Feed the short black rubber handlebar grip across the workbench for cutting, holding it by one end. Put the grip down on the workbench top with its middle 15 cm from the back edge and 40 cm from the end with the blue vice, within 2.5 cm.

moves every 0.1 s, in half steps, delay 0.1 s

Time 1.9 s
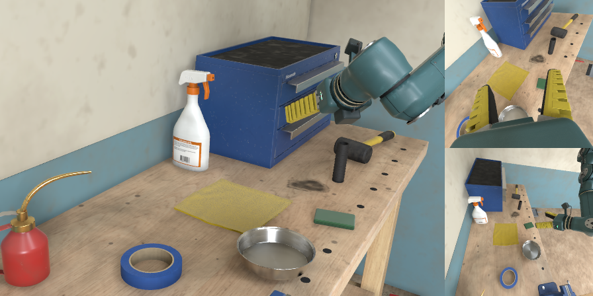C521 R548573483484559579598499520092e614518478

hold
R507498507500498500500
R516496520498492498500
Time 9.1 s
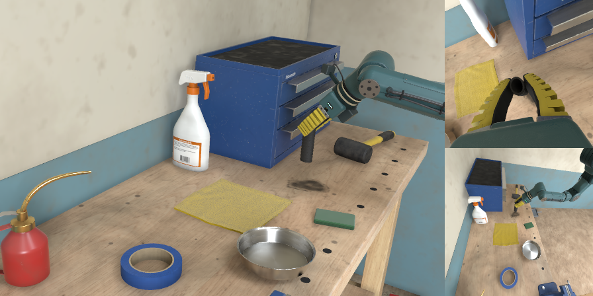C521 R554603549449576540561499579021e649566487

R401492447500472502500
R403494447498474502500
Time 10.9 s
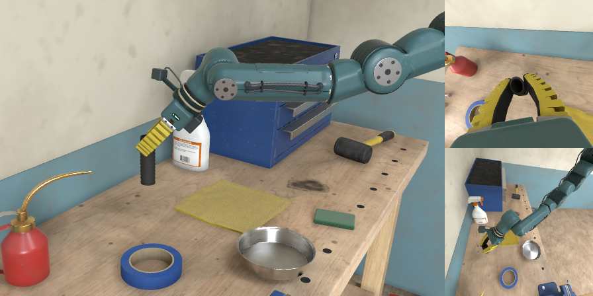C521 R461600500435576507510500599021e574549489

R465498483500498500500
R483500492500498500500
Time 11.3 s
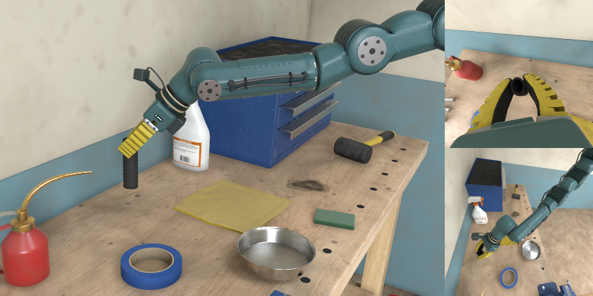C521 R454600496435576505508500600020e565540487

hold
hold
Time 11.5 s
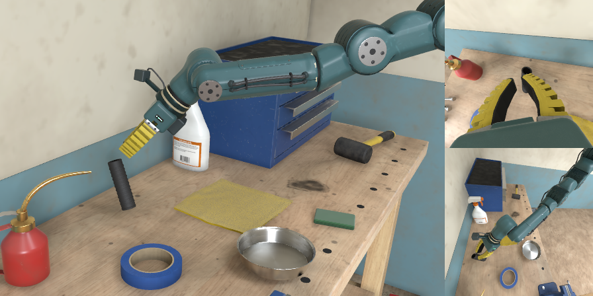C521 R455600496435576505508500600015e565540487

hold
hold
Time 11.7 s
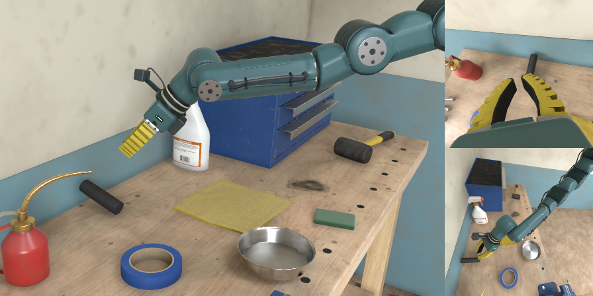C521 R455600497435576505508500600015e565540487

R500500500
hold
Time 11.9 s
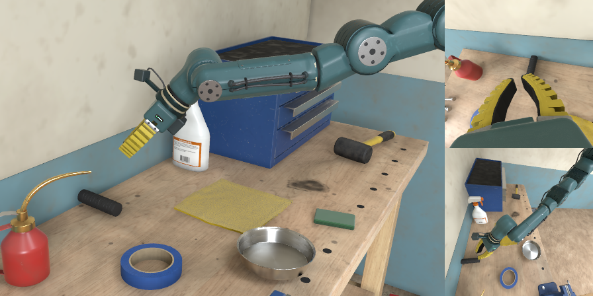C521 R455600497435576505508500600015e565540487

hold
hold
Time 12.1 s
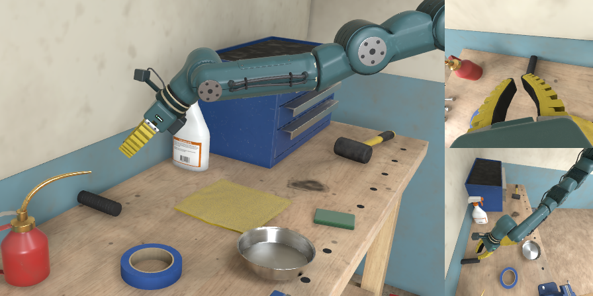C521 R455600497435576505508500600015e565540487

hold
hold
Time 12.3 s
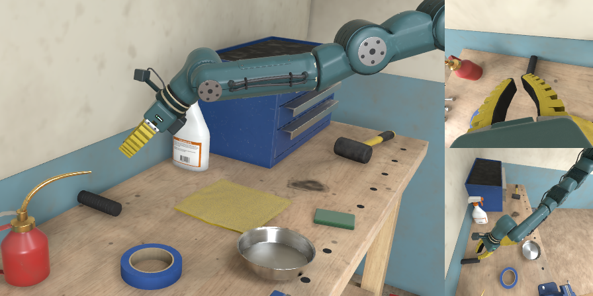C521 R455600497435576505508500600015e565540487

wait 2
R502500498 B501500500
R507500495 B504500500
